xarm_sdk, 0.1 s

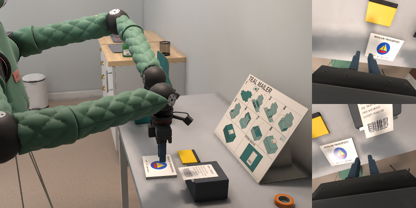R 656 -534 112, 0 0 -100, -10 -100 0, 24. L 675 -334 113, 0 0 -100, -10 -100 0, 24. Base. Camera 410 -1562 700, 20 91 -36, 98 -22 0
right.set_servo_cartesian([655.7, -534.2, 112.1, 179.9, 0.0, -5.5])
right.set_gripper_position(186)
left.set_servo_cartesian([675.1, -334.0, 112.6, -179.8, -0.1, -5.6])
left.set_gripper_position(186)
base.move(0.0, 0.0, 0.0)

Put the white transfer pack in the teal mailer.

right.set_servo_cartesian([656.1, -534.2, 111.9, 179.9, 0.0, -5.6])
left.set_servo_cartesian([675.5, -334.0, 112.3, -179.9, -0.1, -5.6])
